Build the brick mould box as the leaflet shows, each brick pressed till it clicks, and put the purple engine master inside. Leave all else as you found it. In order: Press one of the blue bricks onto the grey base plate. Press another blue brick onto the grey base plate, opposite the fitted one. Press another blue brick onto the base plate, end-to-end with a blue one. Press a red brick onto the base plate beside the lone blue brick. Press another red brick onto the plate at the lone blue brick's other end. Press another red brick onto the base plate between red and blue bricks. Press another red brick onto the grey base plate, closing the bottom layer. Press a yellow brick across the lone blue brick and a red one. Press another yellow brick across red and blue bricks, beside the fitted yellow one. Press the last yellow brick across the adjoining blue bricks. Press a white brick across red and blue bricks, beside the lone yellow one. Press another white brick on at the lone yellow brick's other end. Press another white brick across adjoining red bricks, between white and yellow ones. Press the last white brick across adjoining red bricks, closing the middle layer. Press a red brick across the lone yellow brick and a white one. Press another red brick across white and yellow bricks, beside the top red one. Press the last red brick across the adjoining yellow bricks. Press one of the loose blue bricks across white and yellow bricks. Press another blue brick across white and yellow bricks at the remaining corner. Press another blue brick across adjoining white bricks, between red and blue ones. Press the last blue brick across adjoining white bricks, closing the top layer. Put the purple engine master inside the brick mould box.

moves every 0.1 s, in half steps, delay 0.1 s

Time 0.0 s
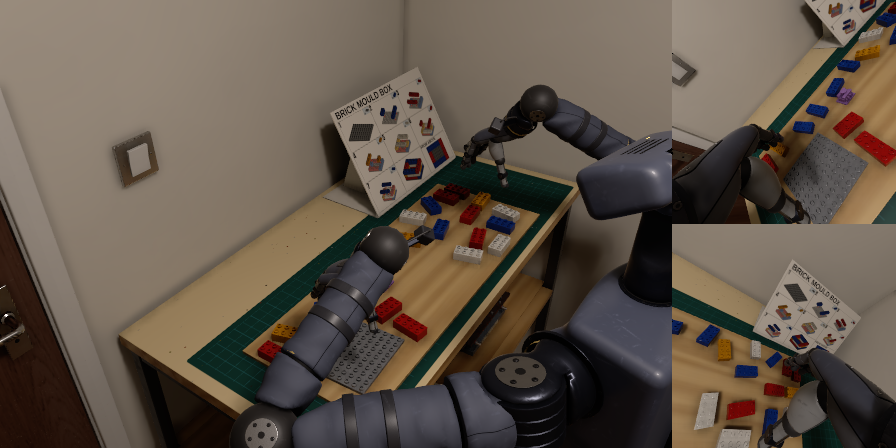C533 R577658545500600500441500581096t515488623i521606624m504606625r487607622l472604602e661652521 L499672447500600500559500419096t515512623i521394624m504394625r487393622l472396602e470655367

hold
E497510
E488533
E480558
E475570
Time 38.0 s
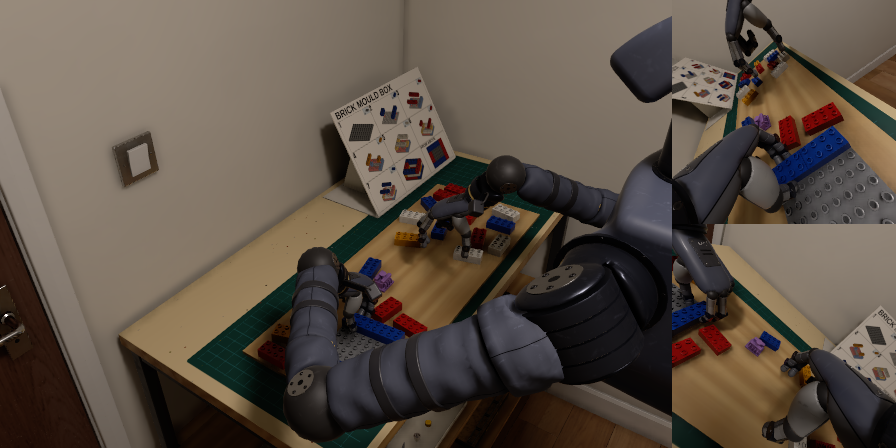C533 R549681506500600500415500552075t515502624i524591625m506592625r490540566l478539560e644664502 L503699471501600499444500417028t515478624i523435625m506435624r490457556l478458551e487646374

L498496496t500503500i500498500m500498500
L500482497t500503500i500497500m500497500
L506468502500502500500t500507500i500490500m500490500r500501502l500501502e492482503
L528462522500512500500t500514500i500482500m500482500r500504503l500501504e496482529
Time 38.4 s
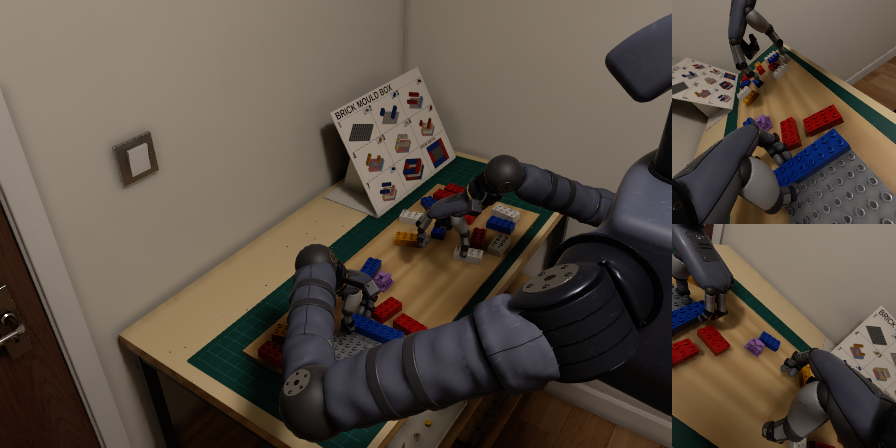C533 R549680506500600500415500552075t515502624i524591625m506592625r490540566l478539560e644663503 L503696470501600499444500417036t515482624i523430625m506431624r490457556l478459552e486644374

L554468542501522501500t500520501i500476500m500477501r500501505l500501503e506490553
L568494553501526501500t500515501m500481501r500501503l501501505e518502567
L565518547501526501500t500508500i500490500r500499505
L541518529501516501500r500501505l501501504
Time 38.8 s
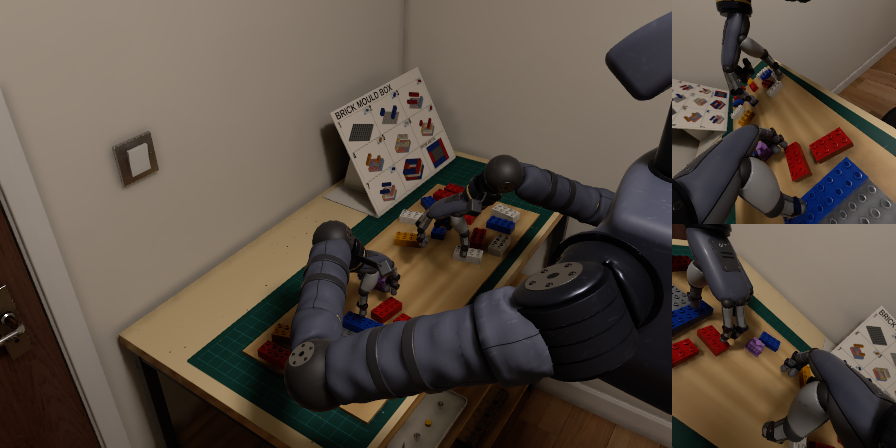C533 R549681506500600500415500552075t515502624i524591625m506592625r490540566l478539560e644663502 L516694480500600500430500429079t515501625i523407626m506407626r490459561l479460557e489644387

Ll500500502
Lr500500502
L499500499500500500500r500500501l500500501
L500500500r500500501
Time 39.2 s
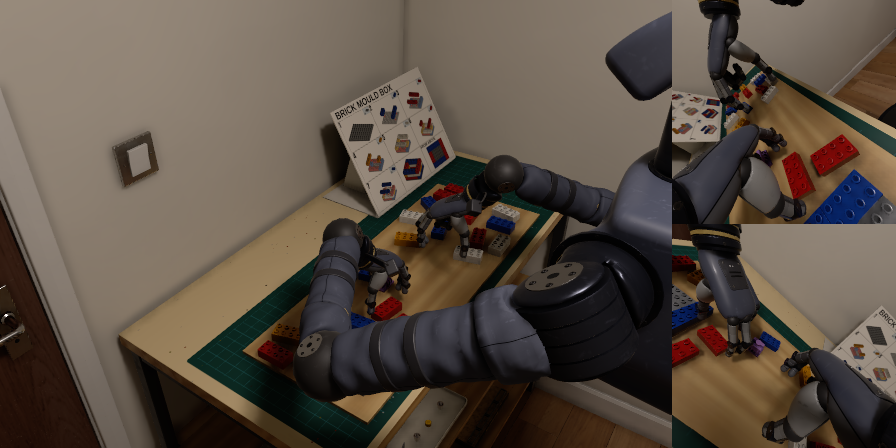C533 R549681506500600500415500552075t515502624i524591625m506592625r490540566l478539560e644663502 L517694481500600500428500430080t515501624i523406626m506406626r490460565l478461559e490645389

L500502500t500495500i500503500m500504500
L500516500t500494500i500504500m500505500
L500530500t500494500i500504500
L501528499t500494500i500504500m500505500
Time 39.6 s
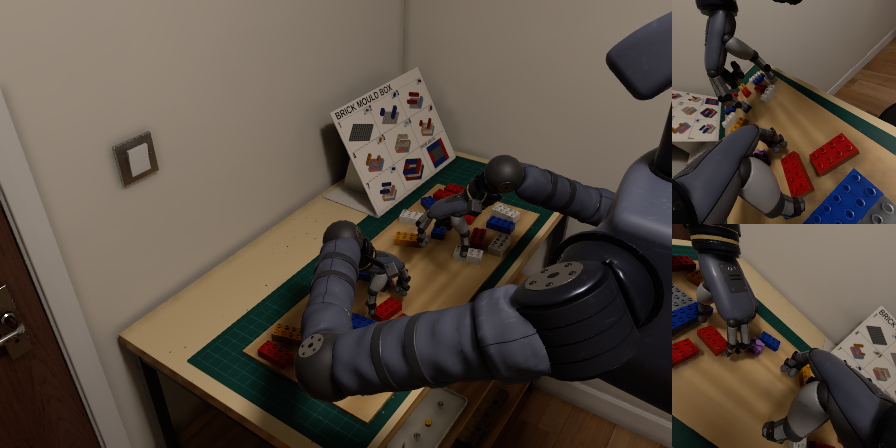C533 R549681506500600500415500552075t515502624i524591625m506592625r490540566l478539560e644663502 L517698481500600500428500431071t515495624i523409626m506410626r490460566l479461560e491646389

L501516499t500494500i500504500m500505500
L500506500t500495500i500504500m500505500
Lt500495500i500504500m500505500
Lt500501500i500504500m500500499
L500494500i500504500
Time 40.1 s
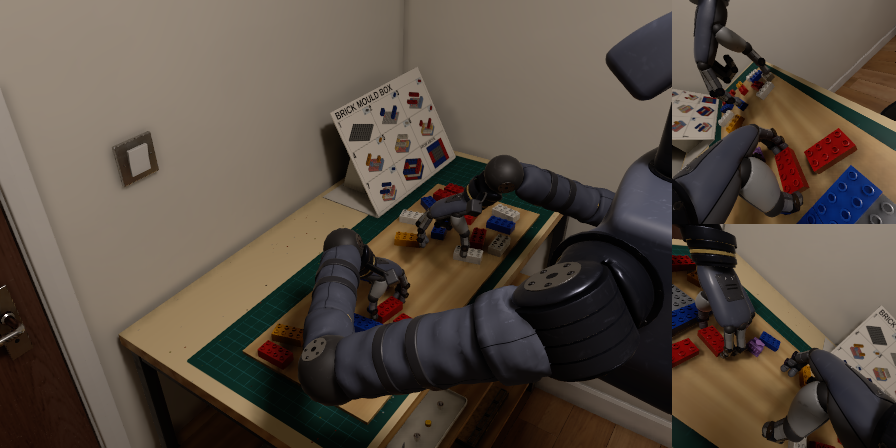C533 R549681506500600500415500552075t515502624i524591625m506592625r490540566l478539560e644663502 L517700481500600500428500431061t515491624i523414626m506415626r490460566l479461560e491647389

L499466499t500493500i500502500m500503499
L491440492500498500500t501479498i500506500m500510499r500500498l500500498
L467448468500494500500t502467495i499512499m500515498r500500497l501500497
L440474441500488500500t502467493i499515498m500516497
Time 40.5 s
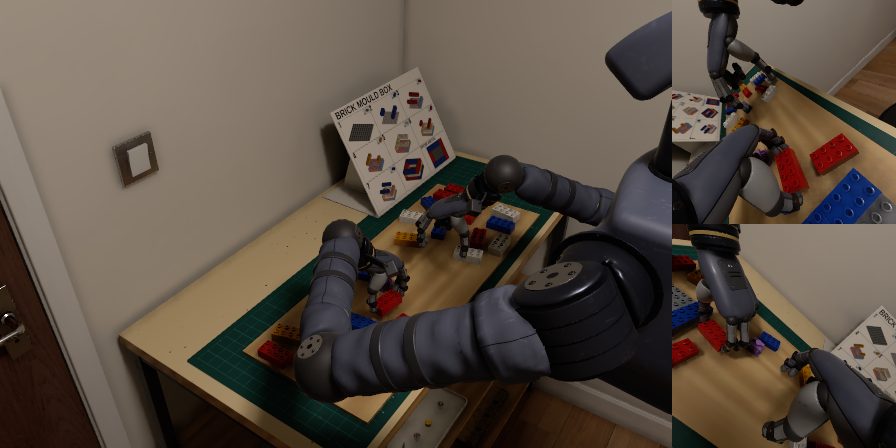C533 R549681506500600500415500552075t515502624i524591625m506592625r490540566l478539560e644663502 L516692480500600500429500430059t515489624i524415626m506415625r490460565l478461559e488644385

L417490421500484500500t502467493i499517498m500518496r500500497l501499497e471484410
L404498409499482499500r500500497e474480400
L399502405499482499500l500500498
L408504411500482500500r500500497l500500498
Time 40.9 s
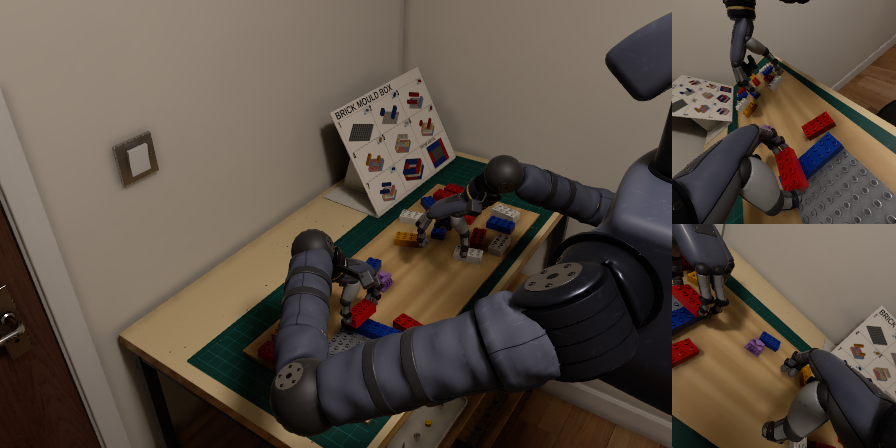C533 R549681506500600500415500552075t515502624i524591625m506592625r490540566l478539560e644663502 L494690460500600500439500420058t515488624i524416625m507415625r490460561l479460555e483640364

L429508432500486500500
L453512456500490500500r500499497l500499498
L478510480
L494502495t503468493l500499498
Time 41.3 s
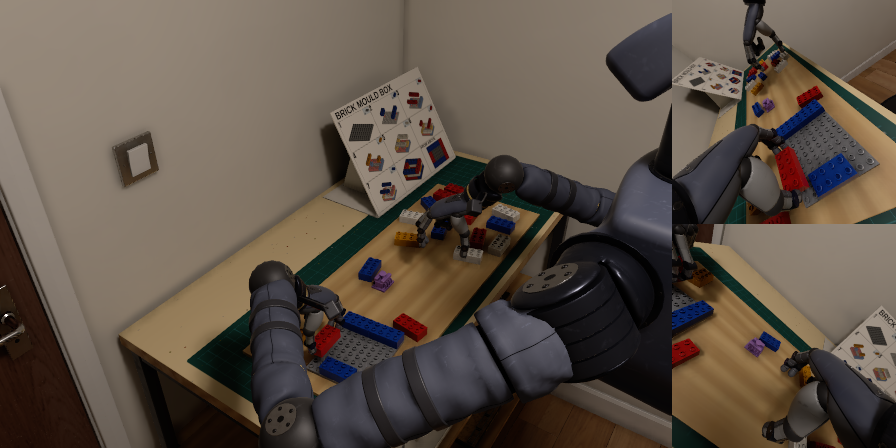C533 R549681506500600500415500552075t515502624i524591625m506592625r490540566l478539560e644663502 L483691449500600500446500416058t515488624i524416625m507415625r490459558l479459553e483639353

L500500500r499499498
hold
L500502500
L498510496r500498499l500499499
